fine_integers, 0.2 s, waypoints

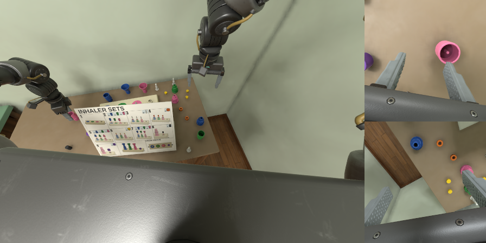R 525 -50 1141, 0 0 -100, 0 100 0, 110. L 424 691 938, -12 17 -98, 81 58 0, 60. Camera 115 6 1539, 47 4 -88, 9 -100 0
52487,-4957,114051,2,-31415,14,11000,42366,69066,93756,-13449,-26266,-1433,6000

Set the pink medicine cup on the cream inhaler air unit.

52494,-4976,114050,-16,-31412,12,11000,43304,70878,93321,-14486,-25748,-1537,6000
